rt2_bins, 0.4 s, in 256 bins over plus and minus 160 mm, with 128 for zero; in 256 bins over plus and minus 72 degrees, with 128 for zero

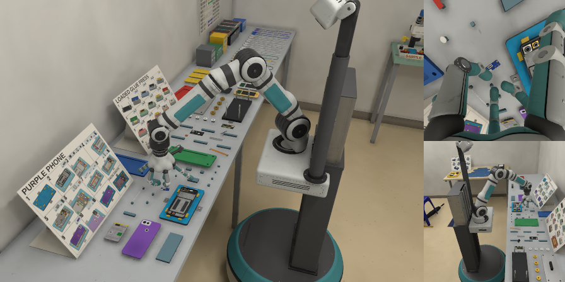R 523 311 46, 0 0 -100, -10 100 0, 25, tips 0 -20 133, 110 -35 132, 12 16 133, -12 16 133, -113 -37 129. Base. Camera 19 1341 1033, 23 -79 -57, -96 -29 1

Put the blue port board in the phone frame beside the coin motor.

0 140 123 112 128 128 133 215 128 128 128 128 128 128 128 128 128 128 128 128 128 128 128 128 128 128
